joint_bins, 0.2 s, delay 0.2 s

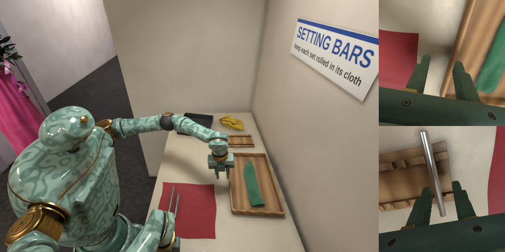R joints 117 53 -102 118 129 -102 94, 461 -224 72, 0 1 -100, -3 100 1, 31. L joints 108 13 -91 56 -124 105 97, 669 109 88, 13 -1 -99, 99 -5 13, 35. Torso joints 227. Base. Camera 582 -481 786, -8 82 -57, 100 5 -5

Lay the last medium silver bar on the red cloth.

121 129 127 128 118 134 126 60 128 128 128 128 128 128 128 81 128 128 128 128
